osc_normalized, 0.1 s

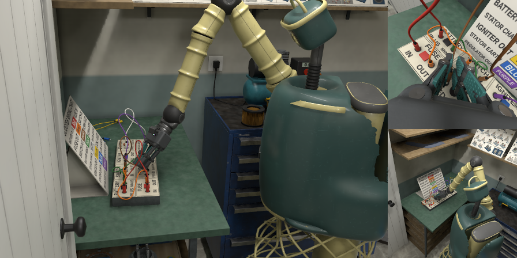R 643 74 97, 41 58 -71, 81 -58 -1, 11. Base. Camera 211 1372 813, 16 -91 -38, -98 -19 4

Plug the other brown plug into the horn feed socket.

[0.001, 0.005, -0.033, 0.000, 0.000, 0.000, 0.88, 0.000, 0.000, 0.000]
